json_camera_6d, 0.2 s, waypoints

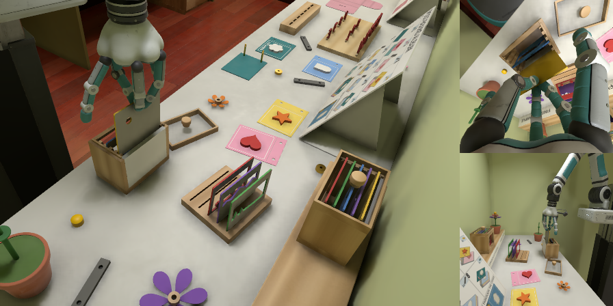R -168 -96 638, -8 76 65, 84 40 -37, 2, tips 0 -6 146, 89 -29 145, 6 8 148, -6 8 147, -89 -29 145. Camera 593, 10 -70 -70
{"arm": {"position": [-0.168, -0.096, 0.638], "rotation": [0.542, -0.512, 0.666, 0.837, 0.403, -0.370], "gripper": 0.002, "thumb": [0.000, -0.006, 0.146], "index": [0.089, -0.029, 0.145], "middle": [0.006, 0.008, 0.148], "ring": [-0.006, 0.008, 0.147], "little": [-0.089, -0.029, 0.145]}}

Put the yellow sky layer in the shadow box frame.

{"arm": {"position": [-0.170, -0.086, 0.645], "rotation": [0.546, -0.538, 0.642, 0.835, 0.407, -0.370], "gripper": 0.000, "thumb": [0.000, 0.000, 0.142], "index": [0.089, -0.029, 0.145], "middle": [-0.001, 0.000, 0.142], "ring": [0.001, 0.001, 0.141], "little": [-0.089, -0.029, 0.145]}}
